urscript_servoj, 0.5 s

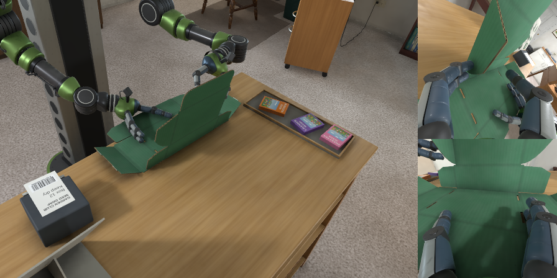R joints -20 -22 87 111 -35 -28, 456 -43 16, 97 20 -15, 22 -97 7, 126, tips 0 -75 146, 12 74 147, -12 74 147. L joints 12 5 84 91 -100 40, 560 94 130, 52 -76 -39, -56 -65 51, 62, tips 0 42 146, 12 -32 146, -12 -41 147. Torso joints 693. Base. Camera 1101 -571 746, -45 57 -68, 73 68 9
servoj([-0.3436, -0.3860, 1.5189, 1.9405, -0.6094, -0.4972]) # right
rq_move(0) # right
set_thumb([0.000, -0.075, 0.146]) # right
set_index([0.012, 0.074, 0.147]) # right
set_middle([-0.012, 0.074, 0.147]) # right
servoj([0.2141, 0.0916, 1.4601, 1.5962, -1.7446, 0.6908]) # left
rq_move(131) # left
set_thumb([0.000, 0.042, 0.146]) # left
set_index([0.012, -0.032, 0.146]) # left
set_middle([-0.012, -0.041, 0.147]) # left
set_torso([0.693])
set_base([0.000, 0.000, 0.0000])

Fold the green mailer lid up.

servoj([-0.3504, -0.3808, 1.5011, 1.9354, -0.5911, -0.4946]) # right
rq_move(17) # right
set_thumb([0.000, -0.075, 0.145]) # right
set_middle([-0.012, 0.069, 0.149]) # right
servoj([0.1950, 0.2852, 1.2273, 1.5776, -1.6707, 0.9087]) # left
rq_move(122) # left
set_index([0.012, -0.041, 0.147]) # left
set_torso([0.692])
